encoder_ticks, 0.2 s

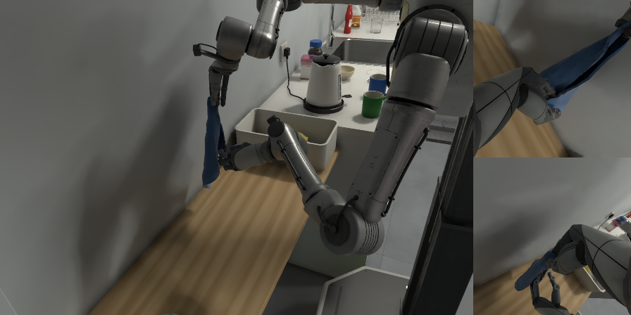R joints 96 12 -85 94 73 -103 163, 600 140 383, 12 19 -97, 53 -84 -10, 0, tips 18 47 133, 18 63 136, 6 57 134, -11 55 131. L joints 9 30 -37 121 156 63 -36, 582 111 202, 74 -58 -34, -55 -81 18, 21, tips 16 -32 134, 25 -68 135, 7 -70 135, -11 -67 131. Torso joints 926. Camera 139 1014 818, 35 -77 -54, -92 -38 -6
3144,2185,1083,3123,2875,874,3901,0,18,47,133,18,63,136,6,57,134,-11,55,131,2152,2394,1626,3421,3825,2770,1638,21,16,-32,134,25,-68,135,7,-70,135,-11,-67,131,926

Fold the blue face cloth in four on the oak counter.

3144,2185,1083,3123,2876,874,3901,0,21,76,118,21,40,127,6,51,131,-11,54,131,2145,2400,1627,3429,3824,2769,1640,23,15,-31,134,25,-70,135,7,-70,136,-11,-70,131,926
